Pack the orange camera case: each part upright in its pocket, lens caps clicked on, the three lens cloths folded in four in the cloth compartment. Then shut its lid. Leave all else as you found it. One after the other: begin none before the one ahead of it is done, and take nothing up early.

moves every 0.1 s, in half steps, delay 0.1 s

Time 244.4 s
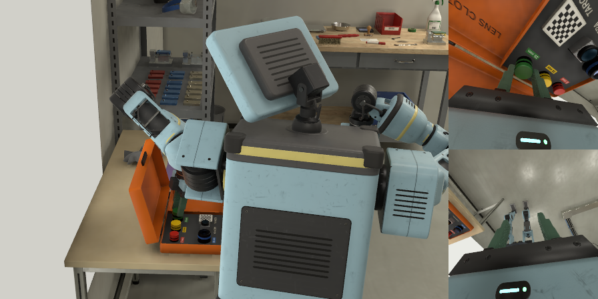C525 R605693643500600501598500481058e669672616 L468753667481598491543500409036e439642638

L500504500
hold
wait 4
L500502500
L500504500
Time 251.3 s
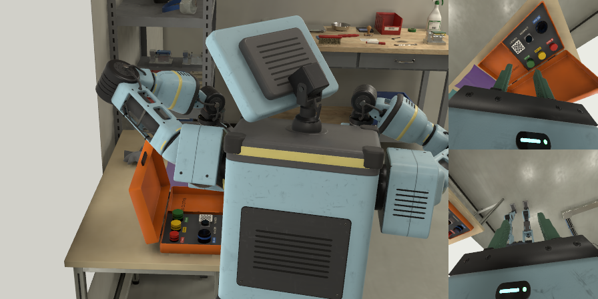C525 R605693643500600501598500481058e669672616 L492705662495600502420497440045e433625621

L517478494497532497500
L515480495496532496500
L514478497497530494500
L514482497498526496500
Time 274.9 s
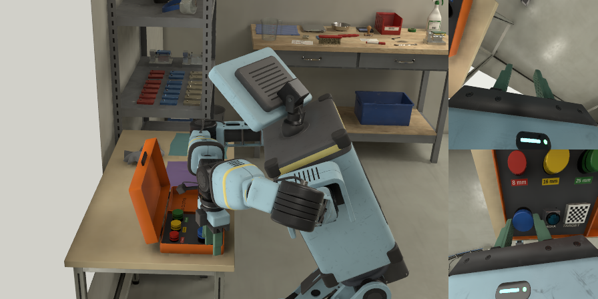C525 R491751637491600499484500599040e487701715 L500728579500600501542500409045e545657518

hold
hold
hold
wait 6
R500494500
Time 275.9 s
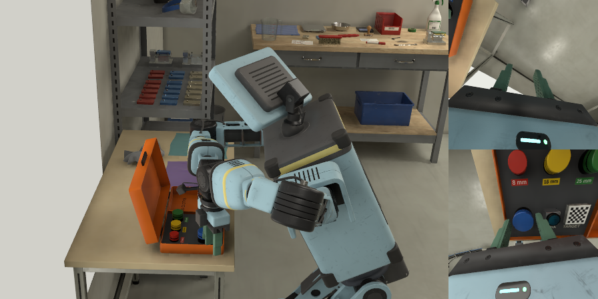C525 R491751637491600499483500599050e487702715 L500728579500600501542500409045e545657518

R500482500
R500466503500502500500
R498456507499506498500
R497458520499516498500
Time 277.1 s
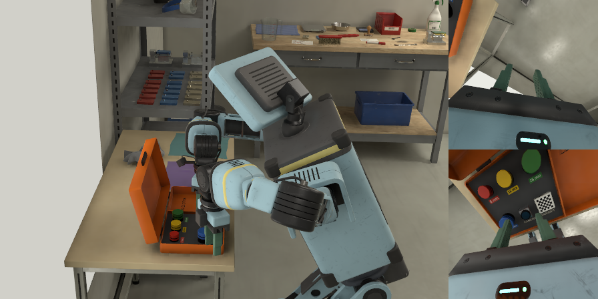C525 R489739654496600497528504596050e489697731 L500728579500600501542500409045e545657518

R494494542498532497500
R495492541496532495500
R495492541496532495500
R494494542498532497500
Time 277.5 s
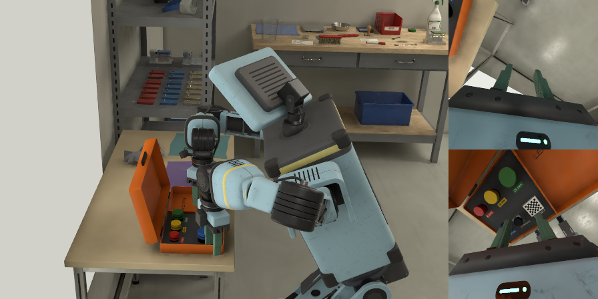C525 R487737663498600496551505586050e491697740 L500728579500600501542500409045e545657518

R494494542498532497500e519490543
R494492539498532497500e518490539
R492492540498532497500
R494494542496532495500
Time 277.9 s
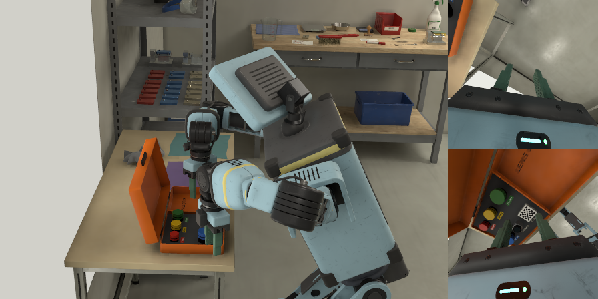C525 R486736672499600494570505571050e495696749 L500728579500600501542500409045e545657518

R495492541496532495500
R495494541498534497500
R492494540498532497500
R492494540498532497500
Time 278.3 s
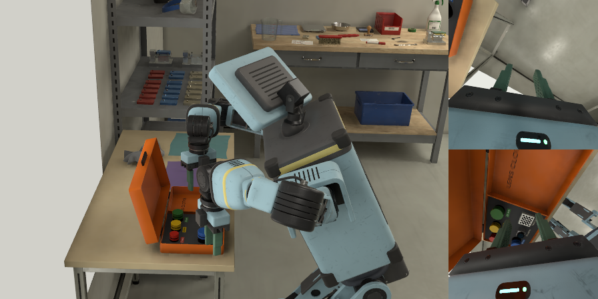C525 R484734681500600491586505551050e500697758 L500728579500600501542500409045e545657518

R494492542498532497500
R495492541498532497500
R492494540496532495500
R492494540496532495500
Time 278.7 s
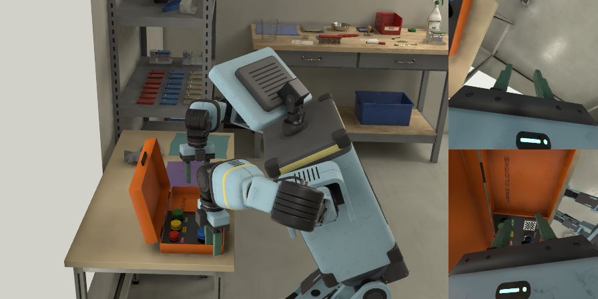C525 R483733690500599489596503529050e505697766 L500728579500600501542500409045e545657518

R494492542498532497500
R496492538498530497500
R495494534498526497500
R495496524499520498500
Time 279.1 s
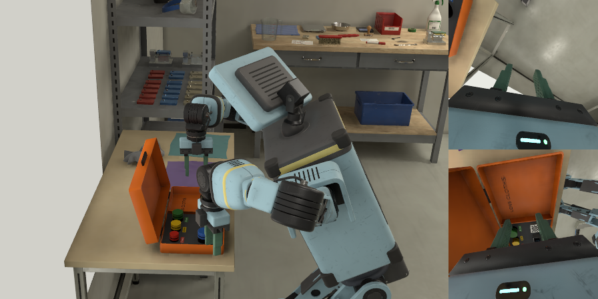C525 R481731698500599486600501507050e512697773 L500728579500600501542500409045e545657518

R495498514499512498500
hold
R500500503502502499500
hold
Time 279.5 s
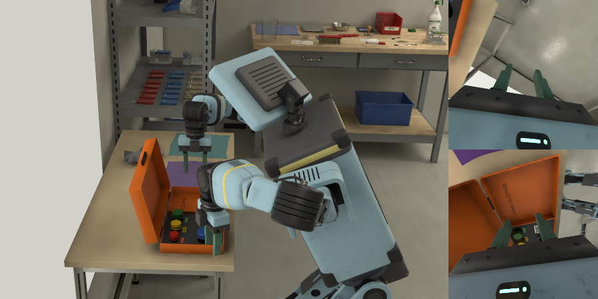C525 R481731701500599486600500499050e514697775 L500728579500600501542500409045e545657518

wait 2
L499500498
L499500496500496500500
L498498491501492502500
L498496487501490502500
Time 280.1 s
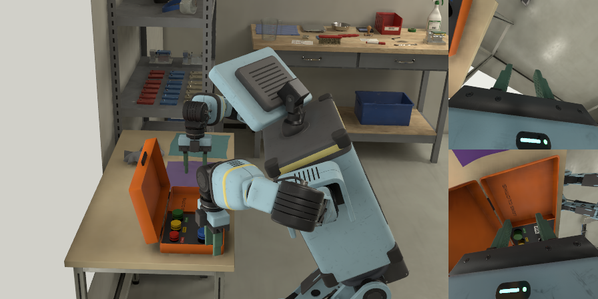C525 R481731701500599486600499499050e514697775 L500728578500600501543500410045e545657518

L498496484501486502500e518504491
L497496480502482503500e523506491
L498496477504478502500e527514485
Re501494502 L497498475505476504500e527520483
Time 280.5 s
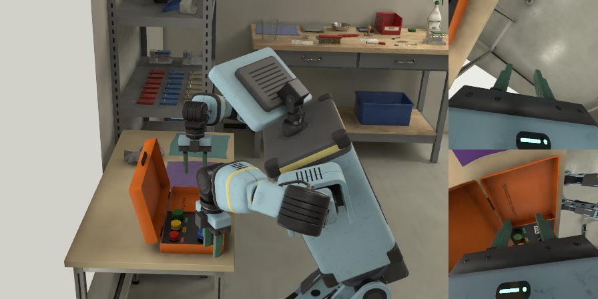C525 R481731701500599486600499499050e514697775 L499727575499600502552503415045e549659516

L498498474507474502500e529524481
L498498474507472502500e529528481
L497500472508470501500e529534481
L498502474510468500500e527538480
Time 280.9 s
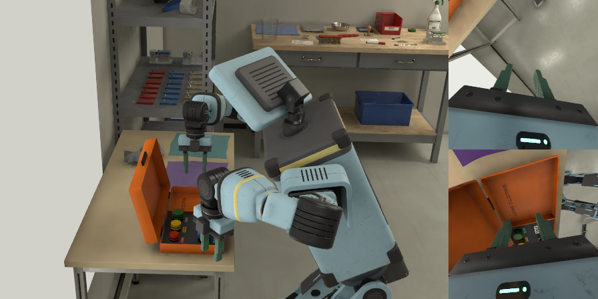C525 R481731701500599486600499499050e514696775 L499726569496600506567507427045e556664512

L498504477511468502500e526542481
L497508480512470499500e520546483
L497512485513470498500e517554483
L496512491515470497500e514554485
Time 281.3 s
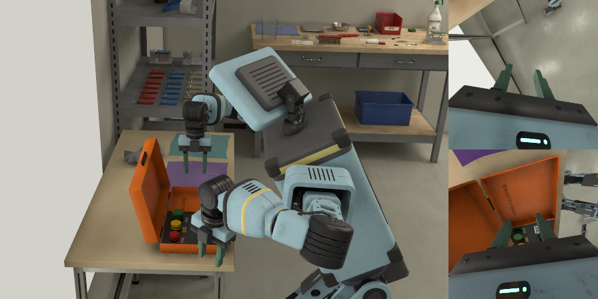C525 R481731701500599486600499499050e514696775 L498727564494599514583513445045e561674508

L495514496515470497500e506558488
L492516503514472495500e497560490
L490516510515474494500e488562494
L489516516515478494500e482558496
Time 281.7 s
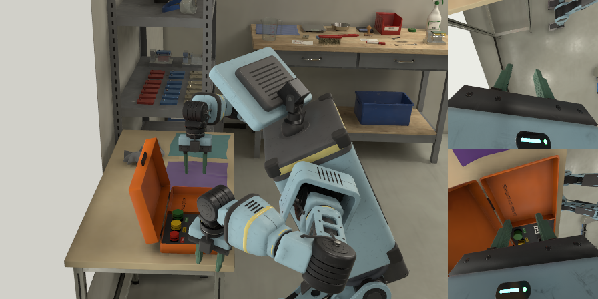C525 R481730701500599486600499499050e514696775 L497730564492597523593516466045e562687505

L488514524514480492500e474558499
L485514531513482491500e467558502
L483512535510486490500e456548508
L482510540508488491500e454542512
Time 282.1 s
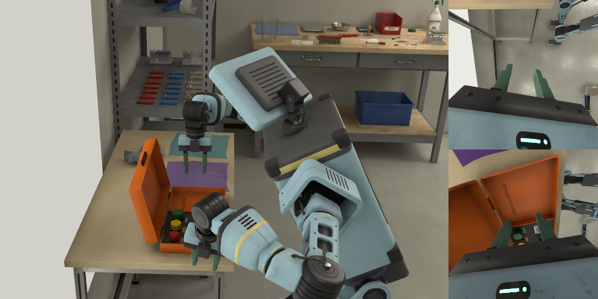C525 R481730701500599486600500499050e514696775 L495733568493595532597513481045e557699505

L480506544507490492500e451536514
L482506546504492492500e446526517
L484504546500494490500e440520519
L484498546498496491500e439512522
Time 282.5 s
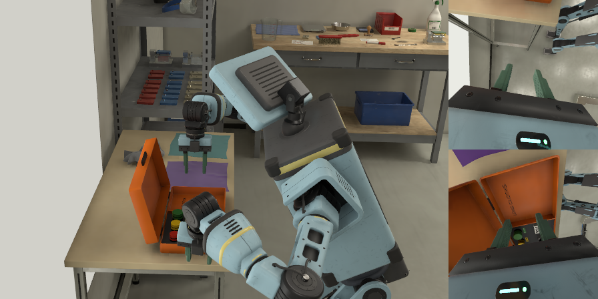C525 R481731701500599486600499499050e514696775 L490735576497593537599508490045e546707508

L483496545495496494500e441506524
L485496543495496496500e445498526
L488496541492496496500e448492524
L490494537490498497500e449486525
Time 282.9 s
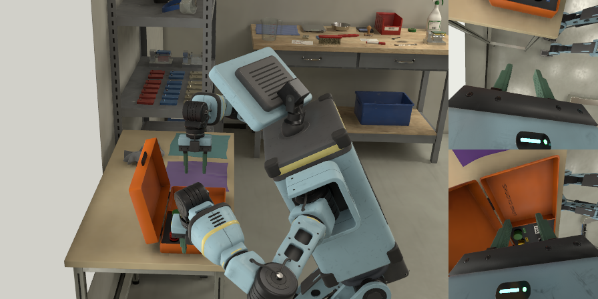C525 R481731701500599486600499499050e514696775 L487734586501594535600501493045e533709513

L489492533489498498500e453484524
L490490530490498500500e457480526
L492492526488496501500e462478526
L494494522488496501500e465478526
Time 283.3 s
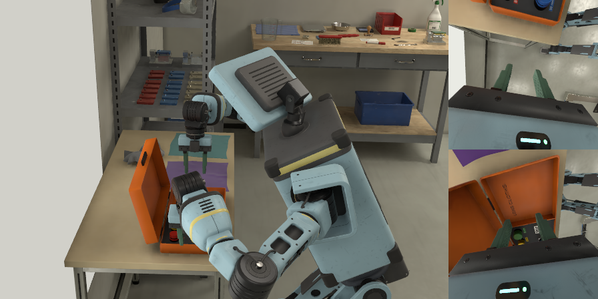C525 R481731701500599486600499499050e514696775 L484733595503596527600499495045e523705518

L494494519488498501500e471478519
L493494515491498502500e474478522
L494492512491498502500e481482514
L496494508493498500500e483484515
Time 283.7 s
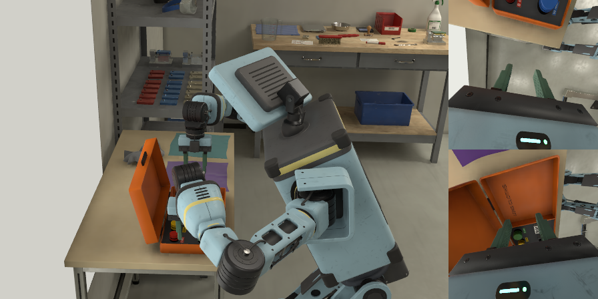C525 R481731701500599486600499499050e514696775 L483732599501598519600499497045e516700523

L498496507494498502500e488486511
L499498506e493490508
L500500503498500501500
L498500501
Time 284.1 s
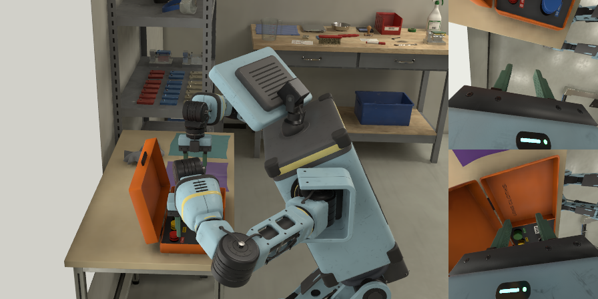C525 R481731701500599486600499499050e514696775 L482731601500599514600500499045e513697525

hold
hold
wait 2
B499497500
B499494500
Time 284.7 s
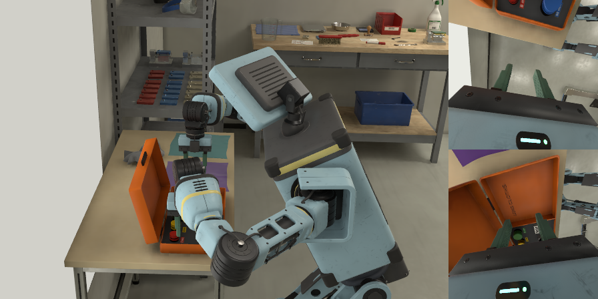C525 R481731701500599486600499499050e514696775 L482731601500599514600500499045e513697525

R501500502 B498490500
B498487500
L501500502 B497485500
B497482500
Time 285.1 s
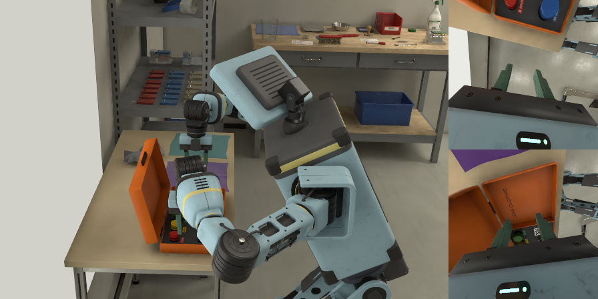C525 R481731704500599487600499499050e515696779 L483731604500599514600500499045e514697529

B496480500
B496477500
B495474500
B495471500
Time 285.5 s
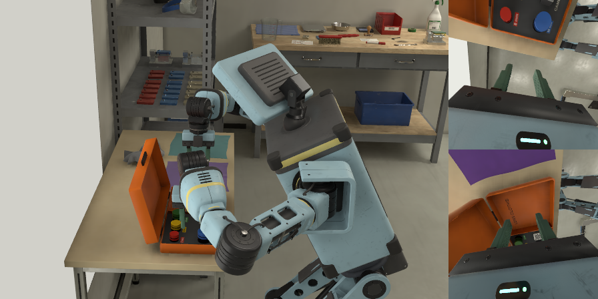C525 R483731713500599486600499499050e517696787 L485731613500599514600500499045e516697537

B495470500
B494468500
B494466500
B493465500
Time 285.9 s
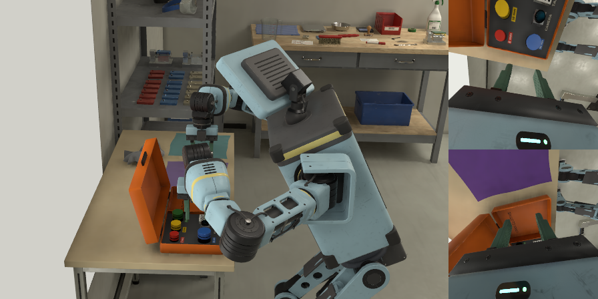C525 R486731726500599486600499499050e519696800 L487731626500599514600500499045e518697550

B493464500
B493462500
B493461500
B493461500
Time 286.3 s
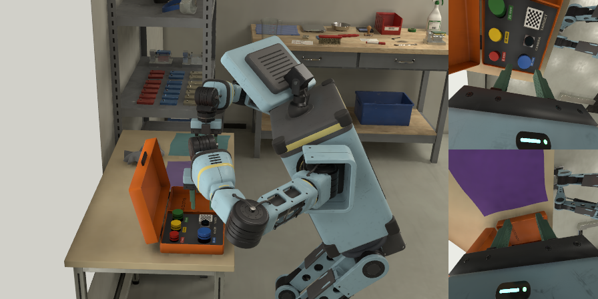C525 R489731742500599487600499499050e522696816 L490731642500599514600500499045e521697566

B493460500
B493460500
B493460500
B493461500
